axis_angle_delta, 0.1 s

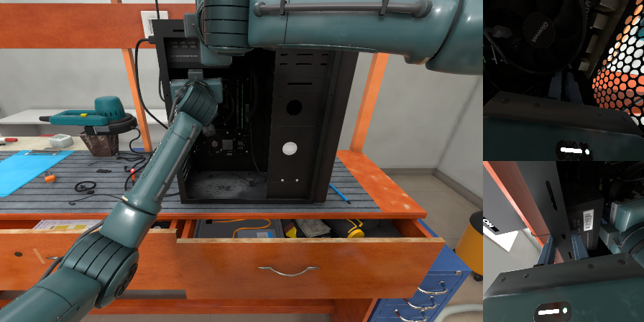R 630 73 1377, 96 29 0, 0 0 -100, 30. L 745 118 1259, 98 17 6, -17 99 0, 10. Base. Head 0 29. Camera 121 1 1360, 88 0 -48, 0 -100 0

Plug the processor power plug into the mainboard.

right position: -0.1 -0.1 0.2; rotation: 0.42 0.42 0.81 0.2; gripper: 0.0
left position: -0.1 0.0 0.1; rotation: 0.19 -0.39 -0.90 0.2; gripper: 0.0
